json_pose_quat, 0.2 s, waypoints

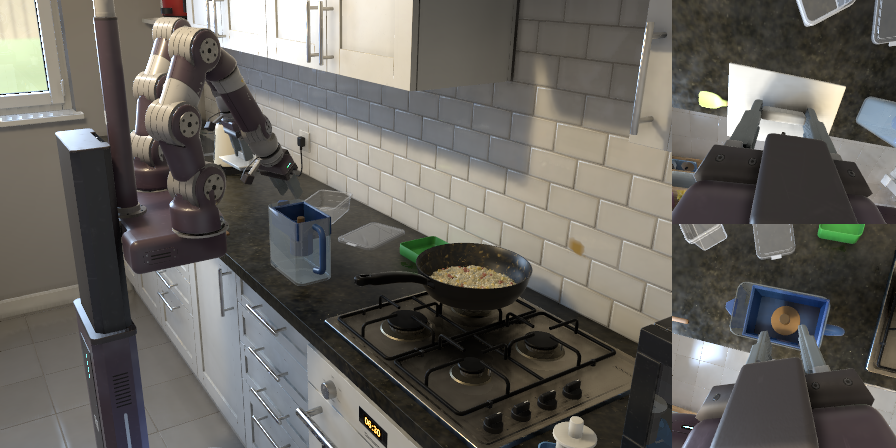R 356 -61 258, 50 21 -84, 39 -92 0, 40. L 402 369 258, 24 1 -97, 4 -100 0, 59. Base. Camera -401 -1625 803, 47 81 -35, 87 -50 0
{"right": {"position": [0.356, -0.061, 0.258], "rotation": [0.056, -0.941, -0.189, -0.275], "gripper": 0.040}, "left": {"position": [0.402, 0.369, 0.258], "rotation": [0.003, -0.992, -0.020, -0.123], "gripper": 0.059}, "base": [0.000, 0.000, 0.000]}

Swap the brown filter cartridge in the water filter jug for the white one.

{"right": {"position": [0.356, -0.057, 0.258], "rotation": [0.059, -0.940, -0.190, -0.278]}, "left": {"position": [0.402, 0.414, 0.257], "rotation": [0.004, -0.992, -0.014, -0.123], "gripper": 0.049}}
